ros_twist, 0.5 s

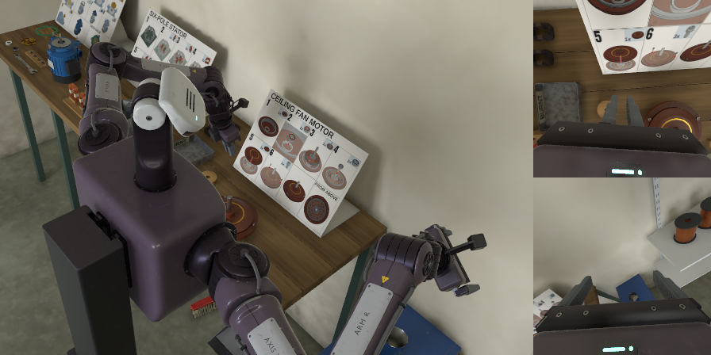R 464 -461 426, 81 -9 -57, -34 -88 -33, 110. L 550 342 146, 27 -4 -96, -16 -99 0, 16. Base. Camera -364 -667 1266, 55 50 -67, 73 -68 9

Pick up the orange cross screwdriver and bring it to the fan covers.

right_twist: {linear: {x: 0.000, y: 0.001, z: 0.000}, angular: {x: 0.00, y: 0.00, z: 0.00}}
right_gripper: {position: 0.110}
left_twist: {linear: {x: 0.021, y: 0.058, z: 0.018}, angular: {x: -0.01, y: -0.07, z: 0.24}}
left_gripper: {position: 0.016}
cmd_vel: {linear: {x: 0.000, y: 0.000}, angular: {z: 0.000}}
